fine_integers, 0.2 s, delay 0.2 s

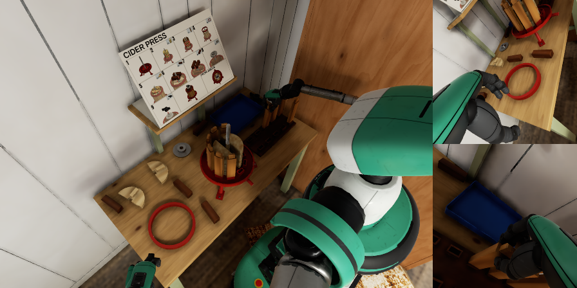R 544 -396 174, 1 0 -100, 100 1 1, 13, tips 16 32 124, 24 60 125, 6 59 126, -10 40 63, -21 39 57. L 302 499 261, 9 -8 -99, -68 72 -12, 58, tips 15 -10 124, 24 -83 125, 6 -83 125, -10 -40 66, -21 -39 60. Base. Camera 38 474 1168, 43 -42 -80, -71 -71 -1
54393,-39558,17429,22115,22257,87,1295,1587,3171,12423,2379,6005,12523,649,5926,12552,-977,4040,6299,-2083,3942,5687,30172,49938,26072,-11429,28679,-1616,5760,1478,-1047,12433,2398,-8340,12547,615,-8276,12501,-991,-4016,6588,-2113,-3936,5954,0,0,0

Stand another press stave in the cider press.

54097,-39048,21508,22114,22247,107,11,1727,4842,11858,2269,5158,12263,533,4844,12075,-976,4040,5942,-2087,3945,5400,30159,49951,26074,-11429,28678,-1619,5780,1470,-1060,12433,2400,-8327,12548,610,-8260,12498,-1001,-3995,6553,-2122,-3933,5935,4,7,1
